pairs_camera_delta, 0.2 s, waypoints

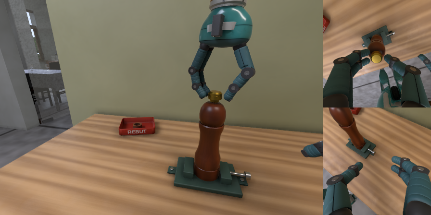R 262 56 233, -27 52 81, 91 -13 39, 66, tips 0 -42 146, 12 41 146, -12 41 146. L 114 -33 310, 0 95 33, 78 21 -60, 32, tips 0 25 145, 12 -24 146, -12 -24 147. Base. Head 20 19. Camera 292, 0 -94 -33

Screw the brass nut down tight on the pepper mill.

R: position x=+0 y=+0 z=+0 grip=-1 thumb thumb_x=+0 thumb_y=+0 thumb_z=+0 index index_x=+0 index_y=+0 index_z=+0 middle middle_x=+0 middle_y=+0 middle_z=+0 | L: position x=+0 y=+1 z=+0 rotation rx=+0.1 ry=-32.8 rz=-11.0 grip=+1 thumb thumb_x=+0 thumb_y=+1 thumb_z=+0 index index_x=+0 index_y=+0 index_z=+0 middle middle_x=+0 middle_y=+0 middle_z=+0 | base forward=+0 left=+0 turn_left=+0.0
